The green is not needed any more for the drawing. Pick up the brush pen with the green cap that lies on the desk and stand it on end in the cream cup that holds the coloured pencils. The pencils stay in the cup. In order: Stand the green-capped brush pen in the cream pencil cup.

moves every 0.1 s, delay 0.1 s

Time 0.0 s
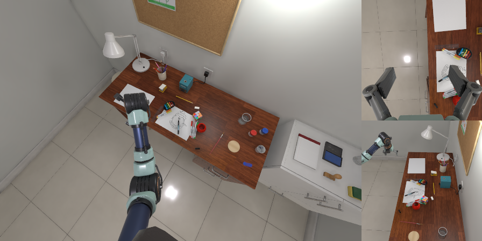C569 R444658322469593520553499585096e470633239

hold
R504500499500502500500
R511501498501505500493
R520502497503509500500
R529503496504513500493
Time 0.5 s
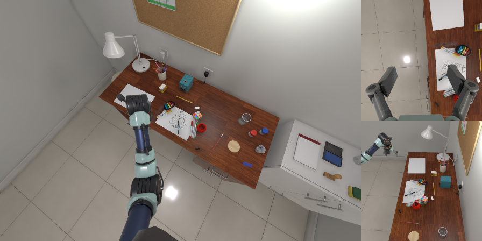C569 R447659321470593523557498582089e470634238

R536504495505516500500
R539504495505517500494
R540504495505518500500
R539505495505518500494
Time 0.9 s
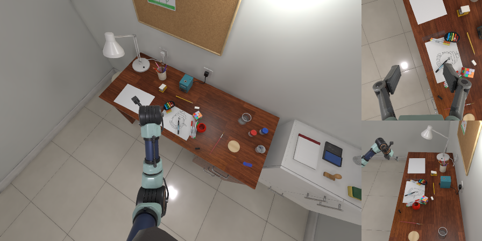C569 R463660319477590536575493566079e474638229

R540508494505518500500
R540510494506518500495
R539511494506517501500
R539513495507517501495
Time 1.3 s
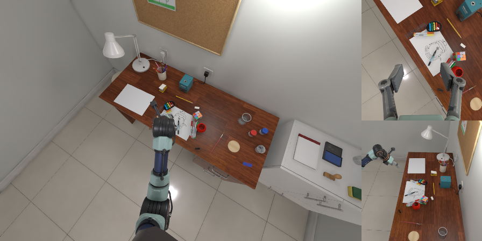C569 R480664316488587548590489542070e477641219

R540516495507517502500
R540518494507517502494
R540520494508517502500
R540522494509517503494
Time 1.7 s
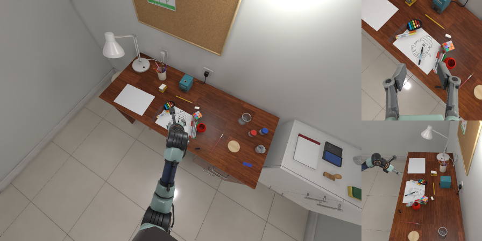C569 R498671313498581559598490517059e478643209

R539524494509516503500
R539525494509516503495
R539526494509516503500
R537524495509516503500
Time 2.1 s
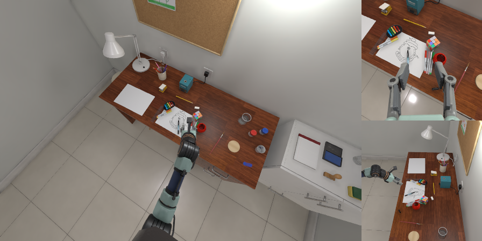C569 R515681310510573568600494492050e477644202

R532521495507513503500
R522514496505509502500
R513508499503506501500
R504503499
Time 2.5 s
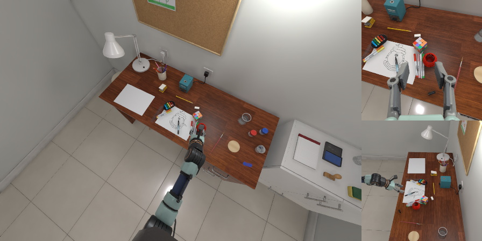C569 R527689308519567572597500475050e477644201

R501501500
hold
hold
R500501500
R500506500e500506500
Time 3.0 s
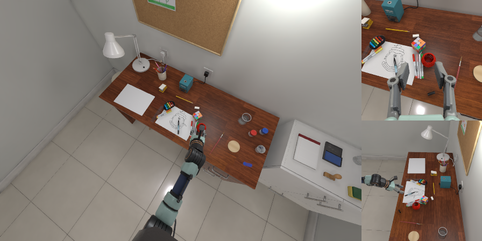C569 R528689308519566572597500474050e477644201

R500512500e500513500
R500517500500500500497e500519500
R500521500e500520500
R500527500e500521500
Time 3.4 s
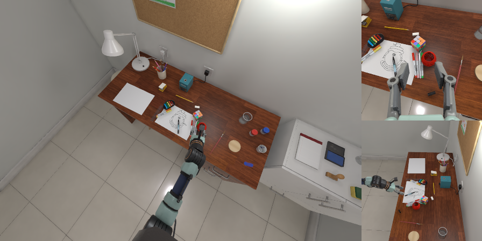C569 R528689308519566572597500474049e477644201

R500525500e500521500
R500522500e500521500
R500521500e500521500
R500520500e500520500
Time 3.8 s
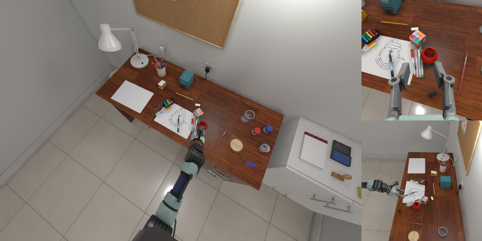C569 R528691308519566572597500474047e477644201

R500519500e500520500
R500520500e500521500
R500520500e500521500
R500520500e500521500
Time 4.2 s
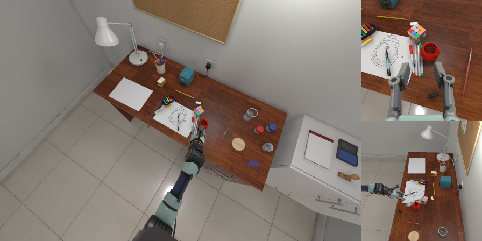C569 R528691308519566572597500474047e477644201

R500520500e500521500
R500521500e500521500
R500521500e500521500
R500522500e500521500
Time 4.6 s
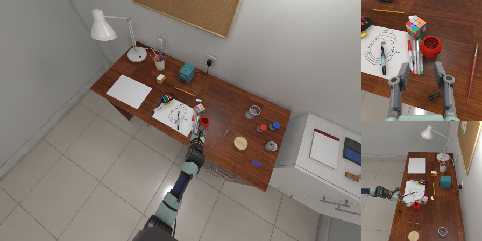C569 R528691308519566572597500474047e477644201

R500520500e500520500
R500518500e500520499
R500515500e499521499
R500509500e499515499
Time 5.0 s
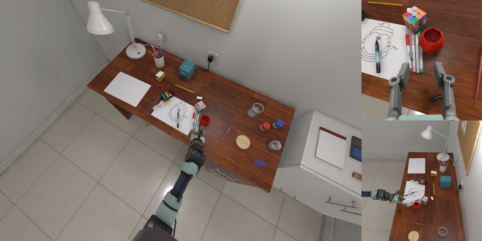C569 R528691308519566572597500474047e477644201

hold
hold
hold
hold
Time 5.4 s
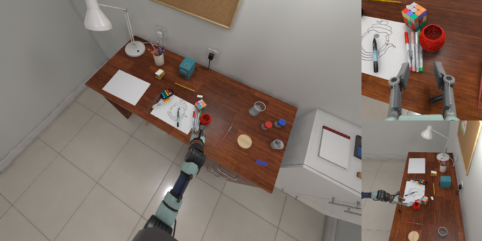C569 R528689308520566572597500474047e477644201

hold
R498509497500500500487
R497518493500500500469
R497524492
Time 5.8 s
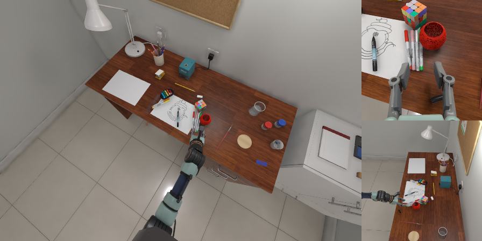C569 R527692307519566572597500474045e477644200

R497526493500499500474
R498524498
R501519504
R503511509
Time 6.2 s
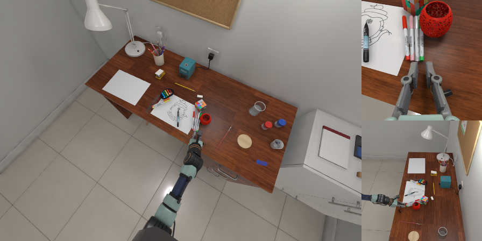C569 R526702306519566572597500475015e477644200

R503503511
R502500511
R502499511
R502501510
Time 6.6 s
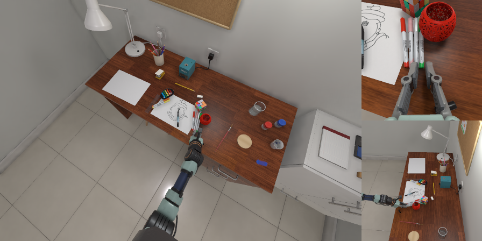C569 R528703310519566573597500475015e479644204

R503501509
hold
R500502501
hold
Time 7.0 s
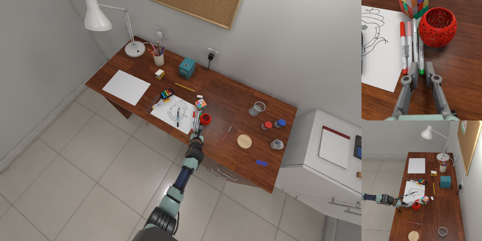C569 R529703313519566572597500475015e481643207

R499501500500500500485
hold
hold
hold
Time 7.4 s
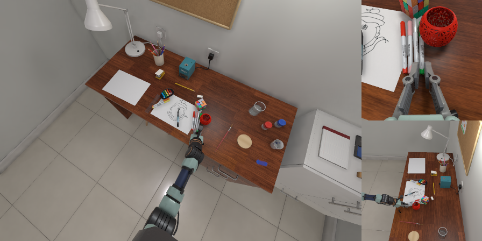C569 R528704313519566573597501475010e481643207

hold
hold
hold
hold
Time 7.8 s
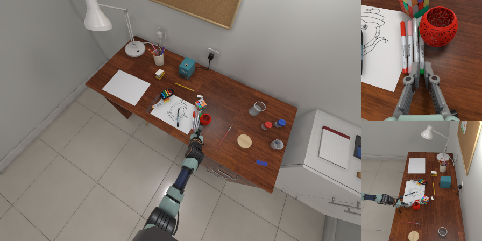C569 R528704313519566573597500475009e481643207

hold
R497494498
R494486497
R492478497
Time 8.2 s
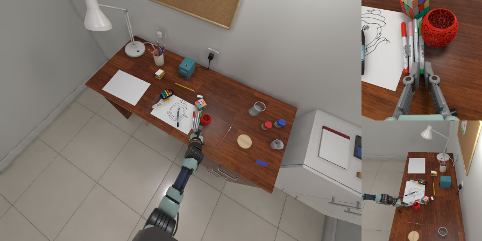C569 R527702312519566572597500475009e480644206

R492470499500499499500
R493460503498496496500
R494454508496492493500
R495457515494487488500
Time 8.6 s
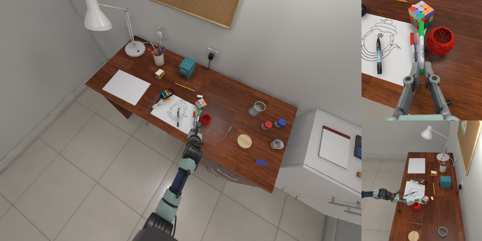C569 R524687313519567572598496478009e478644203

R495464519492482483500
R494470520490480482500
R494472519490480482500
R494472519490480482500
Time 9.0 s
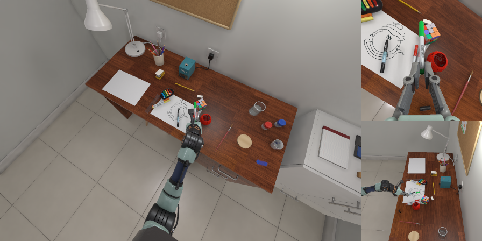C569 R522672320517572567596471506009e481643211

R495472519490480481500
R495472520490479481500
R495474519490480483500
R495475519490480482500
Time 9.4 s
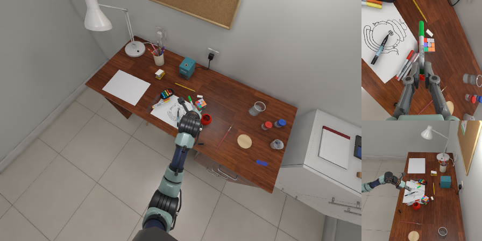C569 R520660329519577561577450540009e484640223

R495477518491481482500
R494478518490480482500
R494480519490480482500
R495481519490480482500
